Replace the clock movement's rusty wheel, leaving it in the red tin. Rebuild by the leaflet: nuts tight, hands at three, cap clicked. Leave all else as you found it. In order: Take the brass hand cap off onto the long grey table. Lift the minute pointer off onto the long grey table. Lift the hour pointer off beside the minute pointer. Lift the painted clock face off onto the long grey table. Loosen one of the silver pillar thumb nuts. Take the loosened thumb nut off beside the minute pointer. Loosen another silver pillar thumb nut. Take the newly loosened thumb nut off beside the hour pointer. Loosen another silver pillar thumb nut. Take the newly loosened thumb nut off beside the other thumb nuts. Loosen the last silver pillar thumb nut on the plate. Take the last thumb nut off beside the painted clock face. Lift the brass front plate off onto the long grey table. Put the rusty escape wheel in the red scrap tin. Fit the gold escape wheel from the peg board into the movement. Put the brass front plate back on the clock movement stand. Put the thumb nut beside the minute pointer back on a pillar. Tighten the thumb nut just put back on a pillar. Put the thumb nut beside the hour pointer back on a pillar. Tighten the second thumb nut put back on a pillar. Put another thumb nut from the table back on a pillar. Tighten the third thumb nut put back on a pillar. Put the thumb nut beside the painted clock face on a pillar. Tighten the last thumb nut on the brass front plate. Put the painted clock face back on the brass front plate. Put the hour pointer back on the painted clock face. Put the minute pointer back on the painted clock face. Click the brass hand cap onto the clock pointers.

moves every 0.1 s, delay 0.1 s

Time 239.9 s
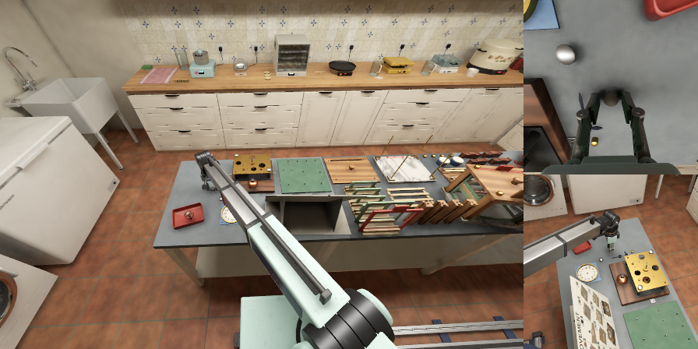C548 R432717428500600500400500496037e446656408 E498548

R500501500500500500463
hold
R500500500
hold
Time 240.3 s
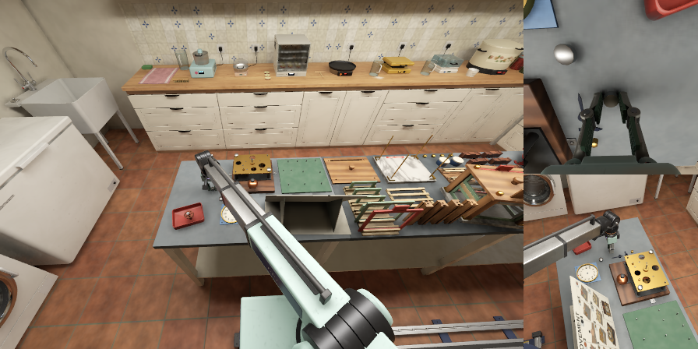C548 R432718428500600500400500496024e446656408 E498548

hold
hold
R500489500500499500500
R500478500500494500500
R501464500500475500500
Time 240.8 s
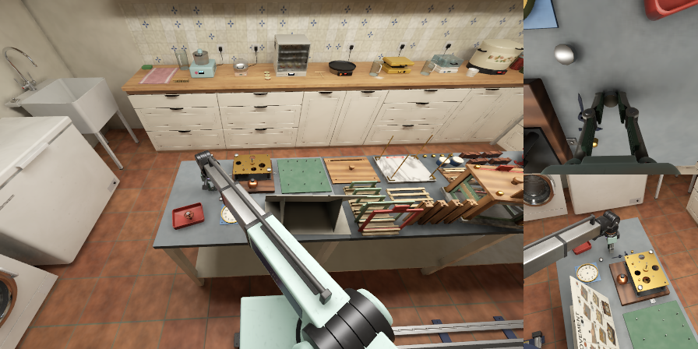C548 R432716428500600500400500495023e446653407 E498548

R501456500500454500500
R504454502500440500500
R507455503500435500500
R512461505500433500500
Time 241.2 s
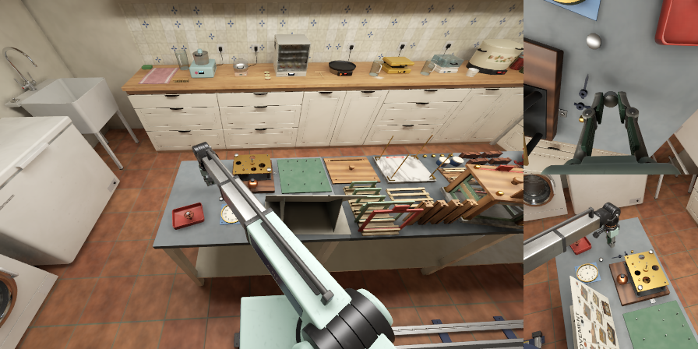C548 R433701428500600500418500443023e447640408 E498548

R515466507500432499500
R520473510500432499500
R524478511500432500500
R529485514500433500500
